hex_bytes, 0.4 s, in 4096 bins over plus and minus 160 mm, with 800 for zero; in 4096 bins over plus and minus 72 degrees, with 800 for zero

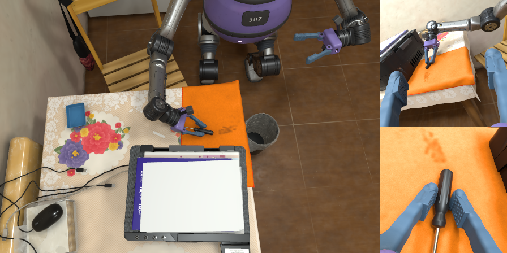R 21 1123 370, 80 57 -20, -24 0 -97, 18. L 390 941 617, -97 7 -22, -21 18 96, 100. Camera 1142, -2 95 32, 100 2 0

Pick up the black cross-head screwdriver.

A057527817E581378CE95639623A297897DF5DD31A
